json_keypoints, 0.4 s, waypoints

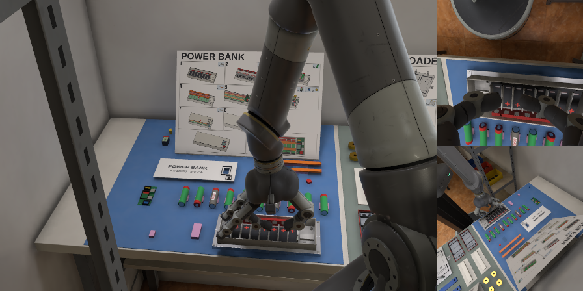R 444 -121 59, -9 -8 -99, 72 69 -12, 24, tips 0 -25 159, 30 125 157, 0 23 160, -30 125 157. Base. Camera -150 449 860, 67 -47 -57, -60 -79 -5
{"arm": {"points": [454.7, -110.4, 178.0, 428.3, -135.8, 61.6, 460.0, -105.3, 56.2], "thumb": [0.0, -24.6, 158.8], "index": [30.3, 125.1, 156.6], "middle": [0.0, 23.0, 160.4], "ring": [-30.3, 124.5, 157.2]}, "base": [0.0, 0.0, 0.000]}

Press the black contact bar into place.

{"arm": {"points": [454.9, -110.4, 171.5, 413.0, -150.7, 57.8, 475.8, -90.3, 47.1], "thumb": [0.0, -47.3, 174.5], "index": [30.3, 125.5, 156.4], "middle": [0.0, 45.1, 176.9], "ring": [-30.3, 124.0, 157.4]}, "base": [0.1, 0.0, 0.000]}
